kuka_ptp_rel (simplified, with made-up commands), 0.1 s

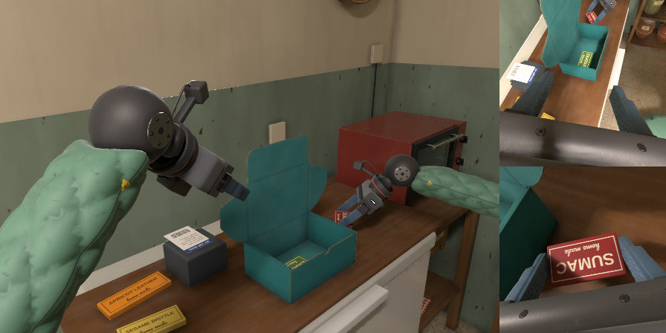R joints 0 62 4 115 -106 60 -9, 705 -502 71, 60 37 -71, 49 -87 -4, 89. L joints 63 39 -41 126 -91 74 -17, 637 19 370, 19 -78 -60, -97 -4 -25, 74. Torso joints 668. Base. Camera 230 390 594, 64 -69 -35, -74 -67 -3

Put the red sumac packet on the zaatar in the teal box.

R: PTP_REL {A1 2.14, A2 0.08, A3 -0.40, A4 0.30, A5 5.30, A6 2.90, A7 -2.68}
R: GRIP(86.9)
L: PTP_REL {A1 0.55, A2 -1.63, A3 -1.68, A4 -2.96, A5 0.38, A6 1.35, A7 -1.68}
L: GRIP(35.7)
